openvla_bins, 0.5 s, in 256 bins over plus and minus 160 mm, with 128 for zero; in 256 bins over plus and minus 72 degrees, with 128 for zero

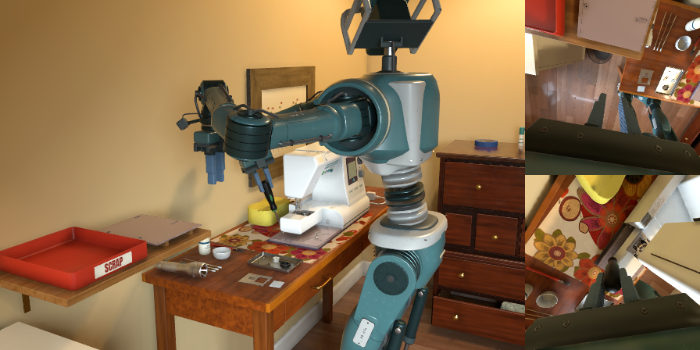R 12 41 1865, 34 92 21, 87 -39 30, 25. L -115 7 1325, 1 98 21, 51 -19 84, 23. Base. Camera 1382, -2 -98 -21

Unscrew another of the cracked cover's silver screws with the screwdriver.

129 128 128 164 224 151 1 128 128 128 128 128 128 54 128 128 128
